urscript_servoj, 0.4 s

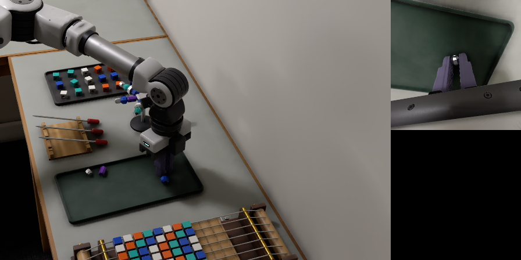R joints -32 87 98 94 94 82 -168, 761 -135 18, 0 0 -100, 96 28 0, 13. Torso joints 637. Base. Camera 279 -969 930, 43 64 -64, 86 -50 7
servoj([-0.5651, 1.5197, 1.7149, 1.6390, 1.6336, 1.4283, -2.9365])
rq_move(226)
set_torso([0.637])
set_base([0.000, 0.000, 0.0000])

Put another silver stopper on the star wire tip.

servoj([-0.5672, 1.5306, 1.7046, 1.6445, 1.6228, 1.4378, -2.9378])
rq_move(255)
set_base([0.000, 0.000, 0.0002])
